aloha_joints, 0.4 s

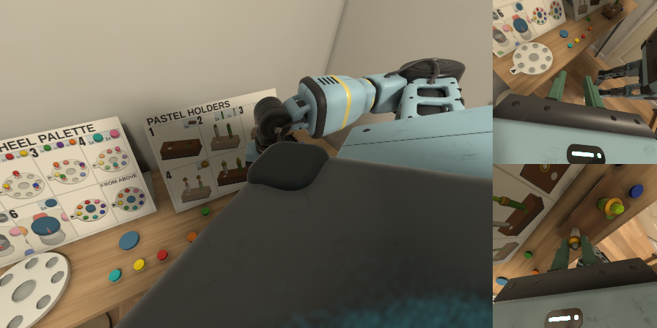R joints 75 94 -69 139 -97 81 -74, 284 -390 112, 0 0 -100, -87 -49 0, 22. L joints 71 80 -46 111 -50 71 121, 412 296 249, 7 -77 -63, -99 -10 2, 34. Torso joints 468. Base. Head -54 46. Camera 120 -66 548, 41 -57 -72, -81 -58 0
[1.240, 1.393, -0.802, 1.940, -0.879, 1.238, 2.112, 0.31, 1.314, 1.636, -1.198, 2.418, -1.701, 1.412, -1.289, 0.20, 0.468, 0.000, 0.000, 0.000, -0.950, 0.800]

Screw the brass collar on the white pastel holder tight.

[1.265, 1.399, -0.827, 1.941, -0.873, 1.234, 2.110, 0.31, 1.422, 1.636, -1.297, 2.422, -1.700, 1.420, -0.416, 0.00, 0.467, 0.000, 0.000, 0.000, -0.949, 0.800]
